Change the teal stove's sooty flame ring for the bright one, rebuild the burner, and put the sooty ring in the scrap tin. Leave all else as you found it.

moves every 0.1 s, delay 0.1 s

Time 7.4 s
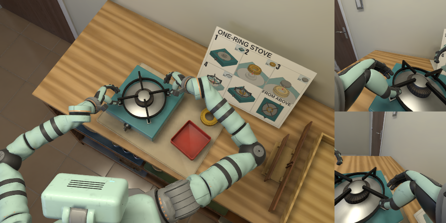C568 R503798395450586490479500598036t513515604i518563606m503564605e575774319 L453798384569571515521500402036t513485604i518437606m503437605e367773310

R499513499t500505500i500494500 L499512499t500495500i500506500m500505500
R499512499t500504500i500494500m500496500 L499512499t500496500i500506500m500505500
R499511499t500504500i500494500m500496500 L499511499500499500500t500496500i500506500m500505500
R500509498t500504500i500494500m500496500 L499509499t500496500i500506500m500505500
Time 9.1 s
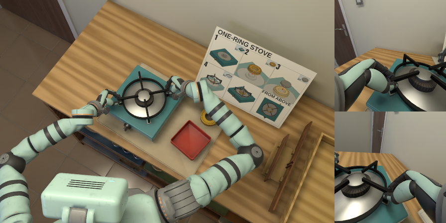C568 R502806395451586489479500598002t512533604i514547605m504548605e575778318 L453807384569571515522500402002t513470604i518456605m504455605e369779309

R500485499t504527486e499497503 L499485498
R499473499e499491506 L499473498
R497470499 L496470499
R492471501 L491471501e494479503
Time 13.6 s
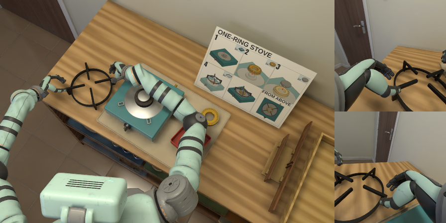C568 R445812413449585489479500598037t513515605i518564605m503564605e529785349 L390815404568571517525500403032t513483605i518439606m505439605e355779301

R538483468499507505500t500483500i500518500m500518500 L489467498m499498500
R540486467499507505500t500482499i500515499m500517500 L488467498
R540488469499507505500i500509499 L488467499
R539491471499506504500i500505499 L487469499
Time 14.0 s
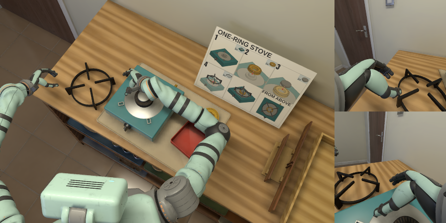C568 R462805400441581495490499600080t513493604i518586605m503586606e549786340 L385801404568571517525500403037t513485605i518437606m503436605e351772300

R535493475499506504500e532499472 L489473499
R528496480499506504500 L492478499
R521501486499504503500 L494483499
R514503491499503502500 L496488499
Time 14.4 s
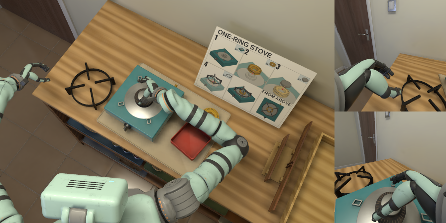C568 R477803390436577500500500600080t513490603i518589604m503589605e566785326 L381790404568571517525500403037t513485605i518437606m503436605e349765300

R506501496 L498494499
hold
hold
hold
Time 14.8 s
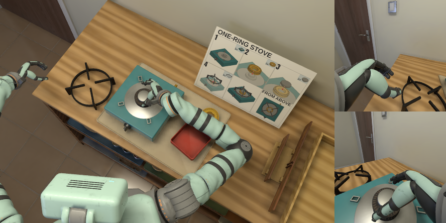C568 R478804390435576501502500600080t513489603i518589604m503589605e567785324 L380789404568571517525500403037t513485605i518437606m503436605e349765300

R500499498 L500498498
hold
L499498498
hold
L499499499
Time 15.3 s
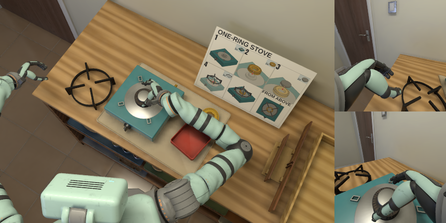C568 R478804389435576501502500600080t513489603i518589604m503589605e568785324 L380788404568571517525500403037t513485605i518437606m503436605e349765300

hold
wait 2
Rt500498500i500503499m500501500
Rt500492496i500510495m500506497 L500498498
Rt498486492i500516490m500514492
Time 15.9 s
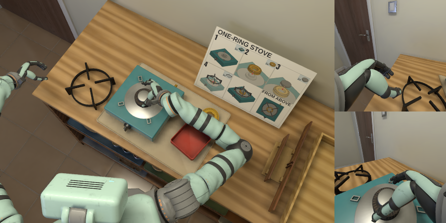C568 R478804389435576501501500600080t513488603i518590604m503590605e567785324 L380789404568571517525500403037t513485605i518437606m503436605e349765300

Rt499484489i500518487m500515490
Rt499487490m500514489
Rm500510492
Ri500503496
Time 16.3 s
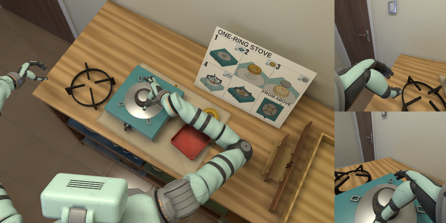C568 R478804389435576501501500600080t512471592i518608592m503607594e567785324 L380788404568571517525500403037t513485605i518437606m503436605e349765300

Rt500499498m500502498
Rt501501501i500498502m500498502
R500503499t501506506i500492507m500492507
R500509499t501511509i500488509m500488509
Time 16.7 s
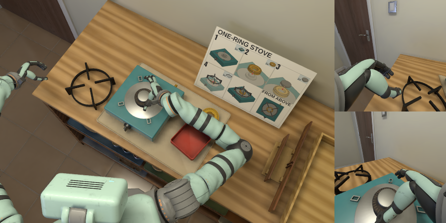C568 R478804389435576501501500600080t512470590i518609591m503609592e567785324 L380788404568571517525500403037t513485605i518437606m503436605e349765300

R500511499t501510507i500487509m500487509
R500512499t500508504i500487508m500487508
R500511499i500488506m500488505
R500509499t500504502i500486504m500487503
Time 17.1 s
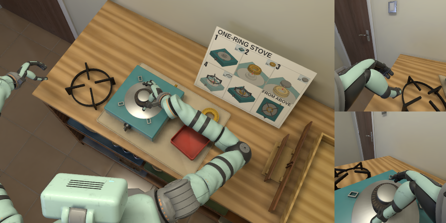C568 R478810389435576501501500600080t513481599i518593602m503594603e567788323 L380789404568571517525500403037t513485605i518437606m503436605e349765300

R499505499t500505503i500488502m500488501
Rt500507504m500494501
R500499498t500507503i499500500m500495500
Rt500509503i500502500m500500501
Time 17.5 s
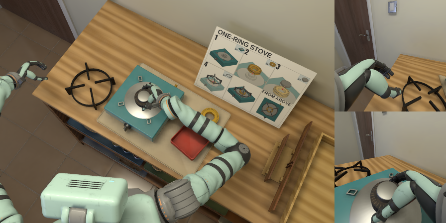C568 R478812390435576501501500600080t513488602i518581605m503583605e567789322 L380789404568571517525500403037t513485605i518437606m503436605e349765300

Rt500511501m500501500
Rt500508501m500500499
Rt500509502i499492501m500496500
Rt501520503i499482502m500490500
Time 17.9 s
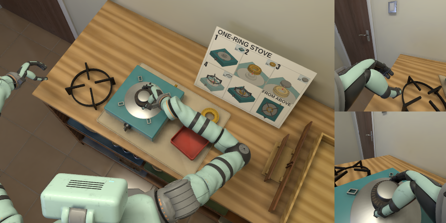C568 R478812389435576501501500600076t512495604i518584605m503584605e567789322 L380788404568571517525500403037t513485605i518437606m503436605e349765300

Rt501533501i499475501m500486500
Rt502534500
Rm501487500
hold
hold
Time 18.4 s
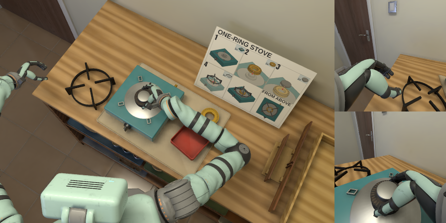C568 R478812389435576501501500600072t513496605i519580606m503582605e567789322 L380789404568571517525500403037t513485605i518437606m503436605e349765300

hold
R500486499
R502474498500501500500
R509472495500503500500
R520476490500506499500e513487490
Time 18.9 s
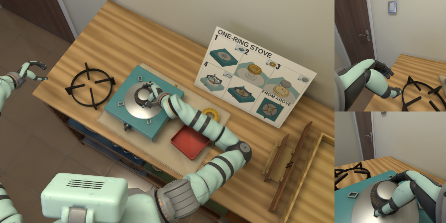C568 R479807389435576501502500600072t512496605i519580606m503582605e568786323 L380789405568571517525500403037t513485605i518437606m503436605e349765300

R533483485500509500500e521487477
R544490481501512500500e526485466
R549497479500512500500e526487458
R549501480500511500500e521491455
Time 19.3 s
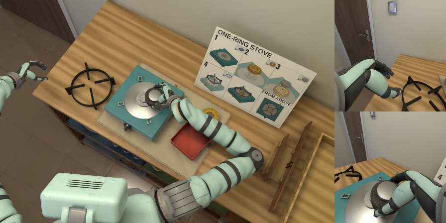C568 R493800384436577510516500599072t512496605i519580606m503582605e577779313 L380789404568571517525500403037t513485605i518437606m503436605e349765300

R548504480500511499500e516497453
R548505479500511499500e512502451
R548507479500510499500
R548508480500509499500
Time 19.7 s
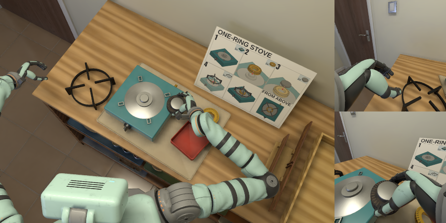C568 R515802376439576521532500595072t512496605i519580606m503582605e586778291 L380788404568571517525500403037t513485605i518437606m503436605e349765300

R548508481500509500500
R548510480500509500500
R548511480500510499500
R548512480500510499500
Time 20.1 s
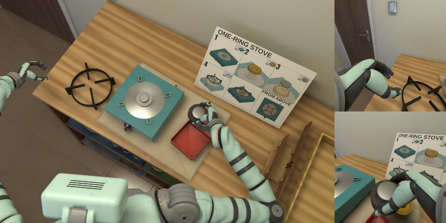C568 R539808367443576530546500589072t512496605i519580606m503582605e586779264 L380788404568571517525500403037t513485605i518437606m503436605e349765300

R547514480500511499500
R546516480500511499500
R545519481500511500500
R542522482500512500500
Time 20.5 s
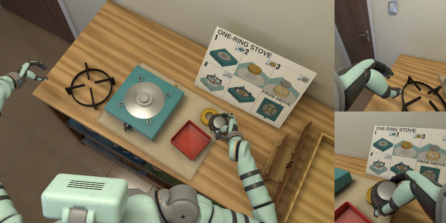C568 R558814361448577537558500581072t512496605i519580606m503582605e583779252 L380788404568571517525500403037t513485605i518437606m503436605e349765301

R534525484500510499500
R524526488500508499500
R514524493
R506519497500502500500
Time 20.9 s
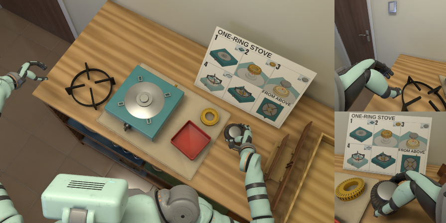C568 R574827355454577545570500571072t512496605i519580606m503582605e577785244 L380788404568571517525500403037t513485605i518437606m503436605e349765301

R501513498
R499507498
R500502498
hold
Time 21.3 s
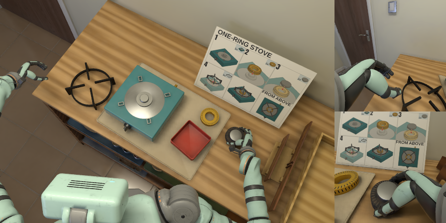C568 R575833354455577546571500571072t512496605i519579606m503582605e576788244 L380788404568571517525500403037t513485605i518437606m503436605e349765301

hold
hold
R499499499t501517502i498489501m500493500
Rt500501500i500499500m500500501
R500498499t500499500i500501500m500501500
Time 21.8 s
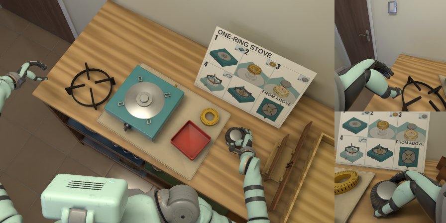C568 R575833354455577546571500571072t512496605i519579606m504582605e576788244 L380789404568571517525500403037t513485605i518437606m503436605e349765301

R500496499t500499500i500502500m500502500
R500487500t500499500i500503500m500502500
R499479500t501499500i500503500m500503500e503493500
R494480503500498500500t501492497i500509497m500509498
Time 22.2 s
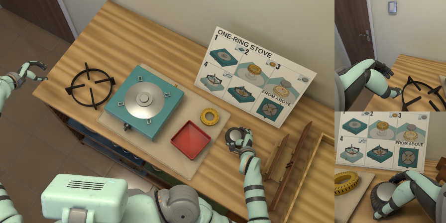C568 R575830354455577545571500571079t512492604i519583606m504584606e577786244 L380789404568571517525500403037t513485605i518437606m503436605e350765301

R488485509500495500500t500487494i499514494m500514495
R479489518500492500500t500484491i499515492m500517491
R471491525500489500500t498484488i499518488m500514490
R467492528500488500500t500488490i499514489m500510492
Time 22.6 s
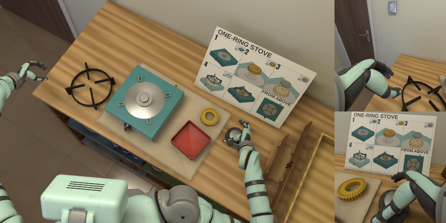C568 R568824360451577541564500577080t512478597i518598599m504601599e581784253 L380788404568571517525500403037t513485605i518437606m503436605e350765301

R466493527500489500500m500508494
R470495524500490500500m500505496
R475497519500491500500i500502499
R481500514500493500500
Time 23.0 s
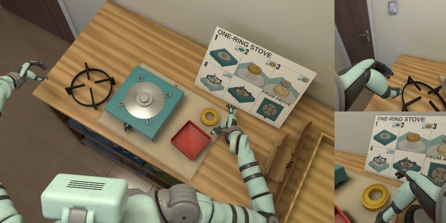C568 R555823371445577533552500586080t512469589i518609590m504609592e584784264 L380789405568571517525500403037t513485605i518437606m503436605e350765301

R487503509501495501500
R494502504501497501500
R498499500500499500500
hold
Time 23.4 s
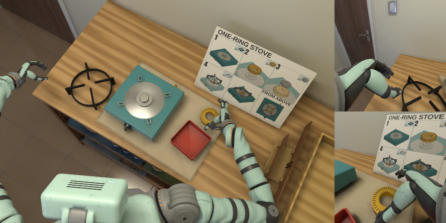C568 R549824376442577528544500590080t512469589i518610590m504610591e585784271 L380789404568571517525500403037t513485605i518437606m503436605e350765300

R500498498
R500500499t500502502i500496503m500498502
R500504500t500508507i500491507m500492507
R499509500t500511509i500488509m500489509
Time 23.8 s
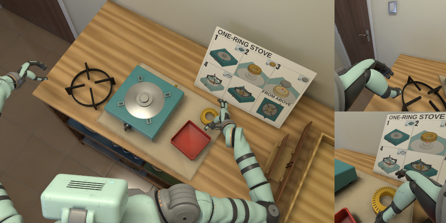C568 R549824376443577528544500590080t512470590i518608591m504609592e585784271 L380788404568571517525500403037t513485605i518437606m503436605e350765300

R499511500501499500500t500510507i500488509m500488509e496511501
R499511499t500507504i500488508m500487508
R500510499i500486507m500487506
R500508499t500504502i500484504m500487503
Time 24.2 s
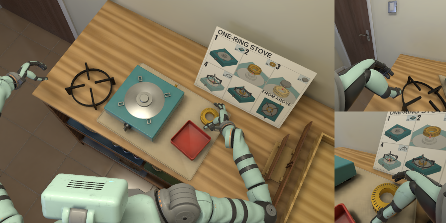C568 R549830376442577528544500590080t512480598i517596601m504596602e583788271 L380789404568571517525500403037t513485605i518437606m503436605e349765301

Rt500505503i500487502m500488501
Rt500507504i500495500m500494500
Rt500507503i500503500m499494500
Rt500511502m499494500
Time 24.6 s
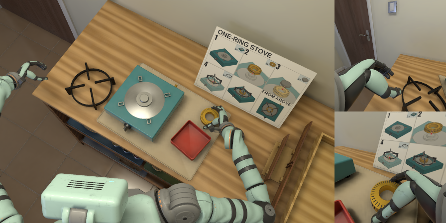C568 R549832376442577528544500590080t512486602i517581605m504584605e583789271 L380788404568571517525500403037t513485605i518437606m503436605e349765301

R499499498t500511502i500501500m499499501
Rt500509503i500491501m499495501
Rt500519504i500482501m499490501
Rt501530502i500475500m500484500
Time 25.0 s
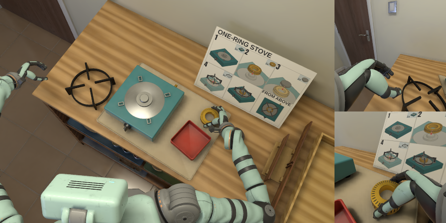C568 R549832376442577529544499590076t512494605i518582605m504584605e583789271 L380788404568571517525500403037t513485605i518437606m503436605e349765301

Rt501531502
Rt501532502m499485499
Ri499477499
Rm499485499
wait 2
R498485499
R495471500500499500500
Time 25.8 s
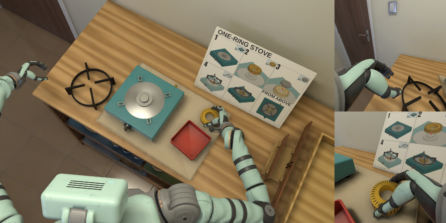C568 R549831376442577528544500590073t512495605i518580605m504582605e583788271 L380789404568571517525500403037t513485605i518437606m503436605e349765301

R485463502500496500500
R474461505500493500500
R464467507500492500500
R456474509500491500500
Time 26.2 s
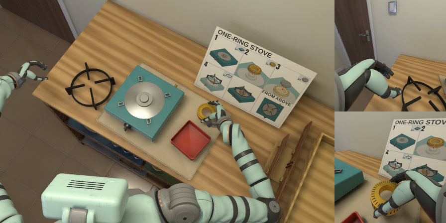C568 R542818377441577525539500592073t512495605i518579605m504581605e586782275 L380788404568571517525500403037t513485605i518437606m503436605e349765300

R453480510500490500500e498497536
R452484509500490501500
R450487509500491501500
R450489509500492500500
